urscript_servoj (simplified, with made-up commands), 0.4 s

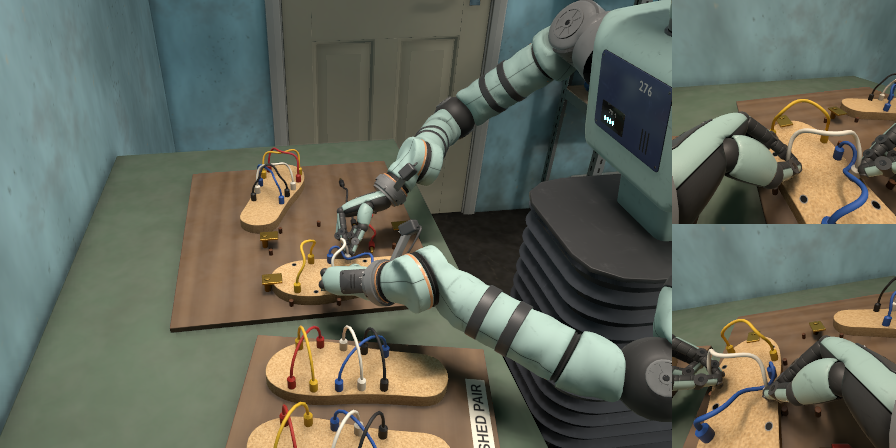R joints 43 34 -49 108 29 -69 136, 535 -22 50, 26 73 -64, 91 -41 -10, 0, tips 17 33 106, 14 41 105, 6 37 59. L joints 40 36 -35 94 63 -46 69, 566 58 50, 0 -74 -67, -100 2 -2, 0, tips 16 -36 103, 16 -43 104, 6 -37 56. Torso joints 221. Base. Camera 650 759 632, -10 -82 -56, -99 12 0
right: servoj([0.7486, 0.5924, -0.8590, 1.8805, 0.4983, -1.2030, 2.3687])
right: rq_move(255)
right: set_thumb([0.017, 0.033, 0.106])
right: set_index([0.014, 0.041, 0.105])
right: set_middle([0.006, 0.037, 0.059])
left: servoj([0.7005, 0.6303, -0.6126, 1.6444, 1.0940, -0.8074, 1.1987])
left: rq_move(255)
left: set_thumb([0.016, -0.036, 0.103])
left: set_index([0.016, -0.043, 0.104])
left: set_middle([0.006, -0.037, 0.056])
set_torso([0.221])
set_base([0.000, 0.000, 0.0000])

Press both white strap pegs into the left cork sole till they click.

right: servoj([0.7580, 0.5807, -0.8634, 1.8636, 0.5041, -1.2096, 2.3656])
right: set_thumb([0.013, 0.046, 0.102])
right: set_index([0.016, 0.034, 0.102])
right: set_middle([0.005, 0.037, 0.060])
left: servoj([0.6844, 0.6119, -0.5844, 1.6398, 1.0961, -0.8313, 1.1776])
left: set_thumb([0.016, -0.054, 0.094])
left: set_index([0.018, -0.027, 0.096])
left: set_middle([0.006, -0.037, 0.053])
set_torso([0.220])
set_base([0.000, 0.000, -0.0003])
